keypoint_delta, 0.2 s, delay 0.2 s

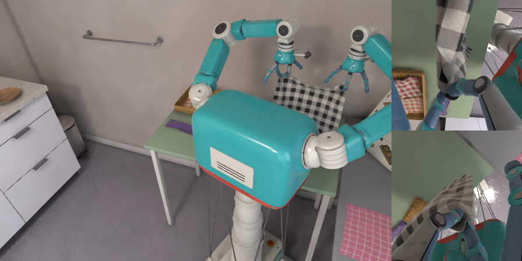R 544 658 1041, -7 100 2, -51 -2 -86, 0, tips 0 2 123, 76 0 122, 0 9 128, -75 0 122. L 316 654 1143, 0 100 0, 45 0 -89, 0, tips 0 -5 113, 99 0 106, 0 -17 119, -96 0 108. Base. Camera 1095, -6 62 78, 100 9 0

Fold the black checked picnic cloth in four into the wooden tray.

R500535500499500500500500500t500522483i500500500m500459467r500500500 L500536500t500497498i499500501m500510495r500500500
